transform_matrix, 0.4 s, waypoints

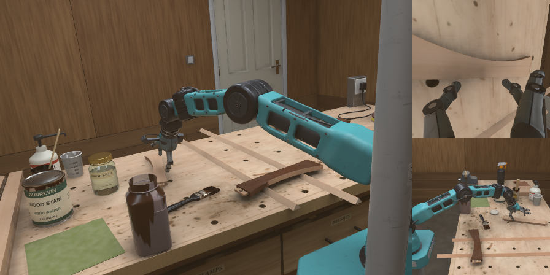R 741 266 52, 45 11 -88, 89 -3 45, 69, tips 0 -43 122, 19 82 112, 0 41 123, -19 82 112. Camera -331 564 456, 88 -39 -29, -43 -90 -9
matrix: -0.024 0.892 0.452 0.741 0.993 -0.030 0.112 0.266 0.113 0.452 -0.885 0.052; gripper: 0.069; thumb: 0.000 -0.043 0.122; index: 0.019 0.082 0.112; middle: 0.000 0.041 0.123; ring: -0.019 0.082 0.112

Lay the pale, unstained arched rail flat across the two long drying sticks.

matrix: 0.460 0.741 0.490 0.745 0.805 -0.580 0.122 0.269 0.375 0.339 -0.863 0.057; gripper: 0.070; index: 0.019 0.086 0.108; middle: 0.000 0.042 0.124; ring: -0.019 0.086 0.108
